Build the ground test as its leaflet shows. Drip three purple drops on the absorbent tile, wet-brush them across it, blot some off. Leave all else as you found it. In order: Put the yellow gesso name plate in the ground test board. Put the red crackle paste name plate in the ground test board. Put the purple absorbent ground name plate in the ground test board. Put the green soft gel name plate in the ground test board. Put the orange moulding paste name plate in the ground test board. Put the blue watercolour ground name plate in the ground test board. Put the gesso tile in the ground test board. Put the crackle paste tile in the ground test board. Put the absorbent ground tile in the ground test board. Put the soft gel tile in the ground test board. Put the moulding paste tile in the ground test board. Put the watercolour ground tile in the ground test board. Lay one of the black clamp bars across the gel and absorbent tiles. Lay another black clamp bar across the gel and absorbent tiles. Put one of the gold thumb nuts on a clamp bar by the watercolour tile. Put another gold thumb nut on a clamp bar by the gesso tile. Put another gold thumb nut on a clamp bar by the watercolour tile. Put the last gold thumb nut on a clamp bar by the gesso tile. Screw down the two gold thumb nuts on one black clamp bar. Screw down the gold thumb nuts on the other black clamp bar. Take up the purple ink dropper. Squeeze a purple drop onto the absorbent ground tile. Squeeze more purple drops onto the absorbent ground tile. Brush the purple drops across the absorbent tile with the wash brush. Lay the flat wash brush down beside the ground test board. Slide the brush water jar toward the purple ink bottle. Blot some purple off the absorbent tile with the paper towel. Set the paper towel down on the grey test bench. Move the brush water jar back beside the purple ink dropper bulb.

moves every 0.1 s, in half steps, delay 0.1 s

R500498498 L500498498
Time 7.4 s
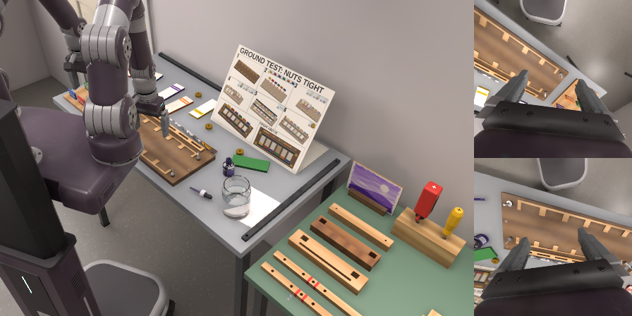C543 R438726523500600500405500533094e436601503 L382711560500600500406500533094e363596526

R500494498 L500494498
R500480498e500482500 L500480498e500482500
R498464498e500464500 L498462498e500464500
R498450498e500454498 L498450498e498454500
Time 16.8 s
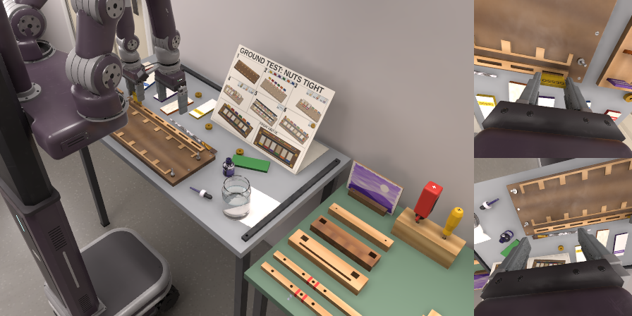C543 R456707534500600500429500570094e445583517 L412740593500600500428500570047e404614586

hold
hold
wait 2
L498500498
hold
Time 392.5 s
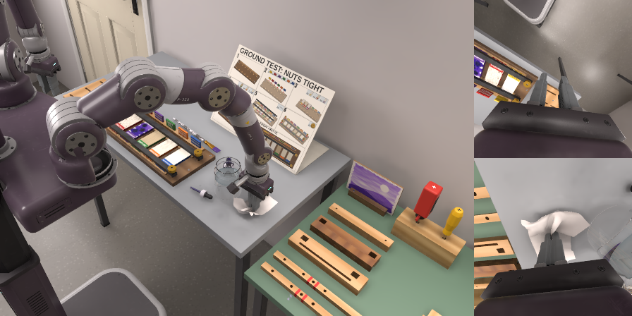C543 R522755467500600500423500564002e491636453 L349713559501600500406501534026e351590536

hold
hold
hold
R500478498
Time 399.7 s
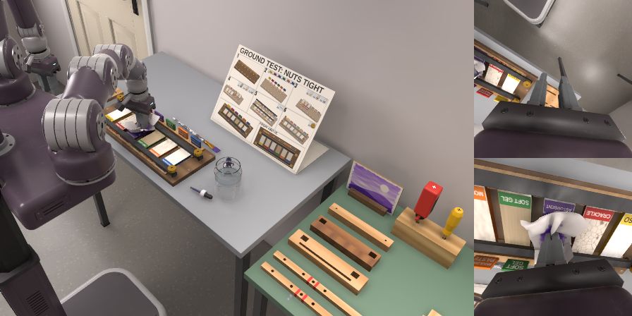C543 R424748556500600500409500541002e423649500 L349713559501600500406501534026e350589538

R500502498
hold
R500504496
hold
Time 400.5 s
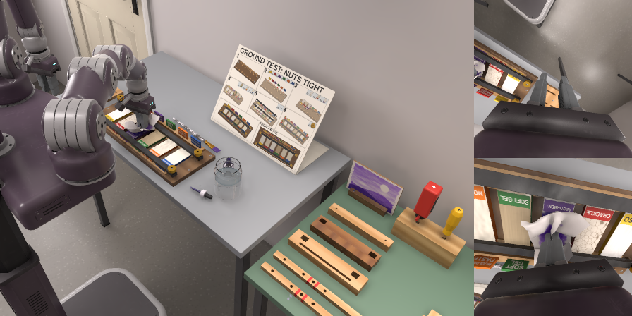C543 R424748556500600501409500541002e423649500 L349713559501600500406501534026e350589538

R499484494
R495474490
R486474481
R477490470
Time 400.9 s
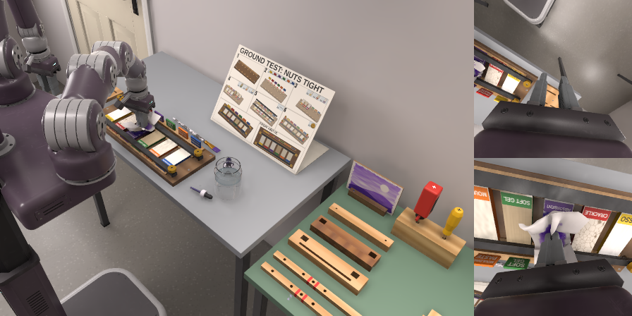C543 R423745555500600501409499541002e423643500 L349713559501600500406501534026e350589538

R476504472
R484514479
R493510489
hold
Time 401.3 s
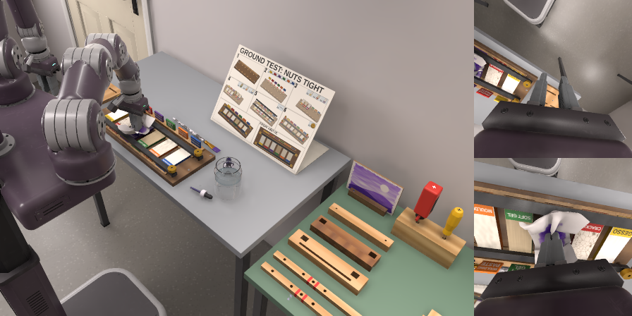C543 R419746551500600501409500541002e421641499 L349713559501600500406501534026e350589538

hold
hold
R498498496500500498500
hold
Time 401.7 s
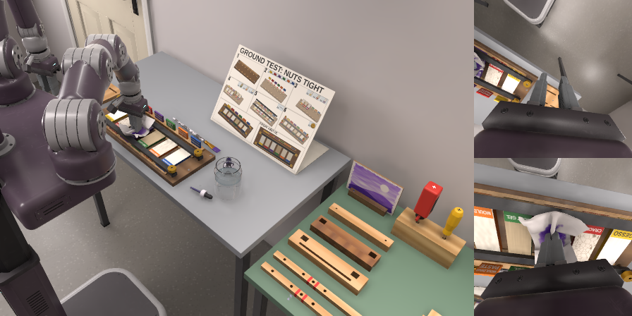C543 R419746551500600500409499541002e420641499 L349713559501600500406501534026e350589538

hold
hold
R500500498
R500504498
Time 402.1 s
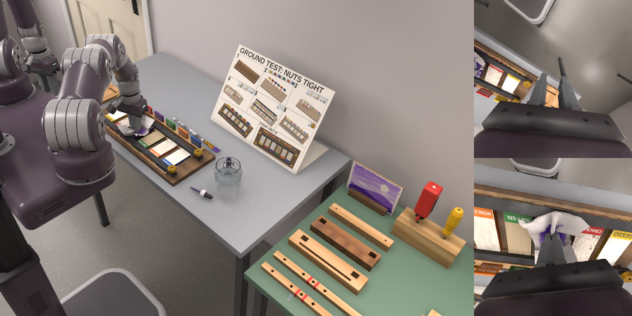C543 R419746550501600500409500541002e420641499 L349713559501600500406501534026e350589538

R500508498
R500508498
R500508498
R500498496
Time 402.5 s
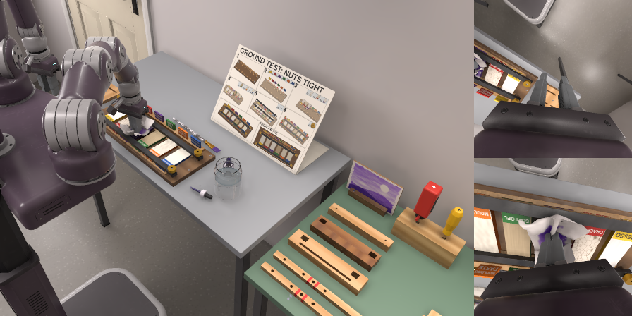C543 R419748551501600500409500541002e420643499 L349713559501600500406501534026e350589538

hold
hold
hold
hold
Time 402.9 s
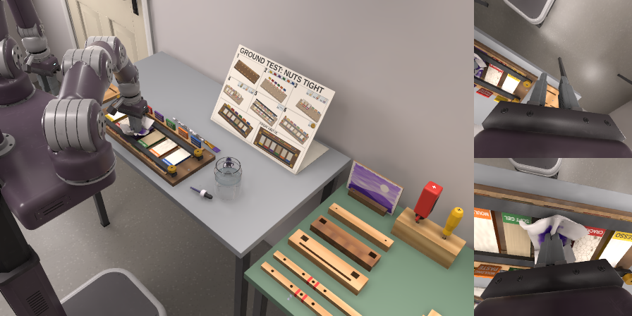C543 R419748551501600500409500541002e420643499 L349713559501600500406501534026e350589538

hold
hold
hold
R500500498
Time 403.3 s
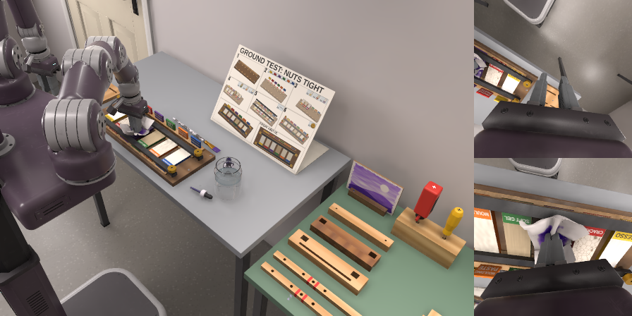C543 R419748550501600500409500541002e420643499 L349713559501600500406501534026e350589538

R500502498
hold
R500504496
hold
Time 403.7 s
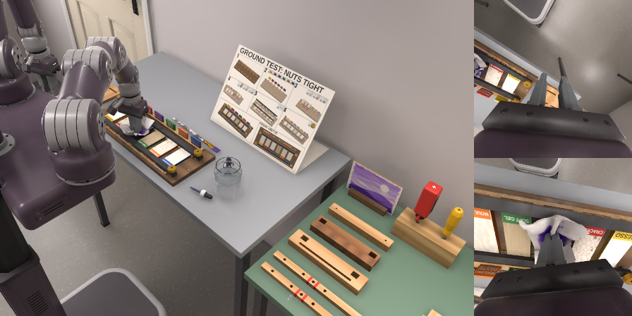C543 R419748551501600500409500541002e420643499 L349713559501600500406501534026e350589538

hold
R500502496
hold
hold
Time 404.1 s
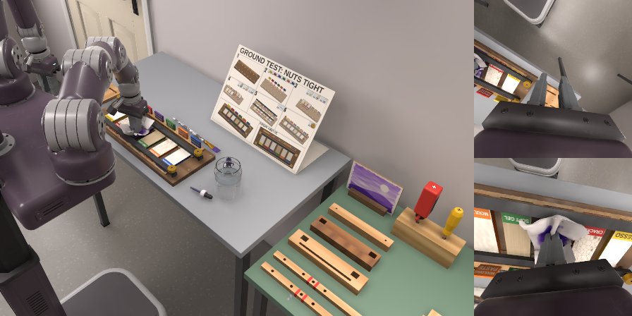C543 R419748551500600501409500541002e420643499 L349713559501600500406501534026e350589538

R500478496
R503454494
R511426491
R524412480
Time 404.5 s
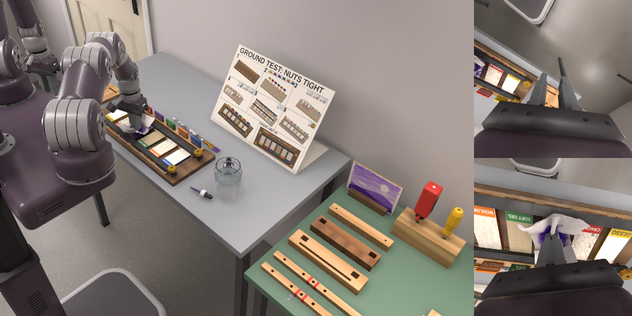C543 R419742550500600501409500541002e421634498 L349713559501600500406501534026e350589538

R552420456500502500500
R580442435498502502500
R595460422498502502500
R599468418498502500500
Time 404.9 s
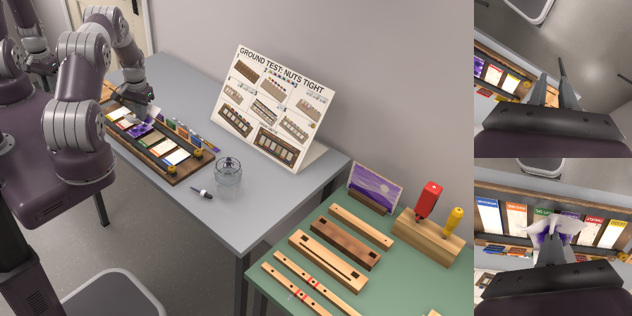C543 R429728543500600501409499542002e427619495 L348713559501600500406501534026e350589538

R599470418
R601470418498502498500
R601472420498504498500
R603474421498506500500
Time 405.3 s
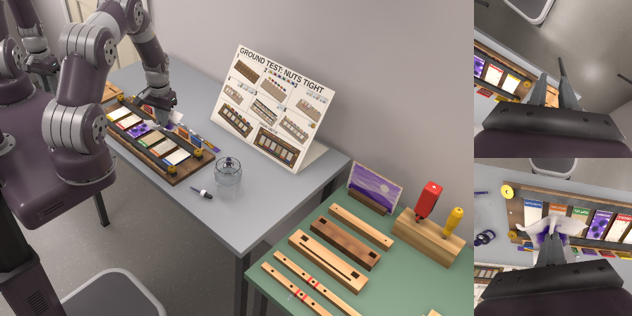C543 R453721524500600501410499543002e443605484 L349713559501600500406501534026e350589538

R605476423498510500500
R607480423498514498500
R609484427498518498500
R611486429498522500500
